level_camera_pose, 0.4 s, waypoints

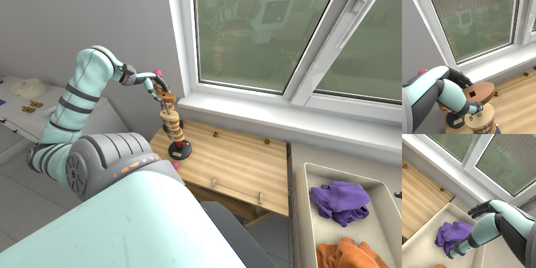R 467 375 48, -19 98 8, 35 0 94, 77, tips 12 -5 105, 18 84 105, 4 84 105. L -156 294 434, 49 86 -16, -31 0 -95, 36, tips 12 -15 105, 17 -63 106, 3 -63 105. Base. Head 51 49. Camera 679, -3 78 63, 100 4 0
R617594262481598508535500594077t500500500i500500500m500500500 L461574359549586484469500405036t500500500i500500500m500500500 B500500500 E500500

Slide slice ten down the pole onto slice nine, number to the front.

Ri500501500 L461580359549586484469500405021t503478495i499515497m500508498
